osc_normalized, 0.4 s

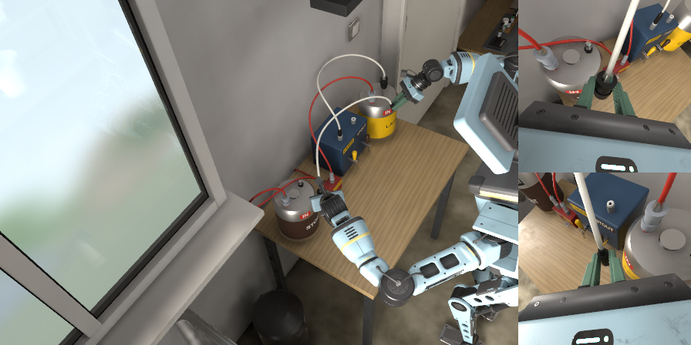R 614 -245 1050, 49 52 -70, 73 -69 0, 16. L 615 317 1087, 57 -49 -66, -67 -74 -2, 31. Base. Camera 13 1133 2525, 47 -42 -78, -79 -59 -16

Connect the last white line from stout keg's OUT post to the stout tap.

[0.535, 0.394, 0.004, 0.210, -0.195, -0.481, 1.00, 0.505, -0.185, 0.015, -0.235, -0.171, 0.482, 1.00, 0.000, 0.000, 0.000]
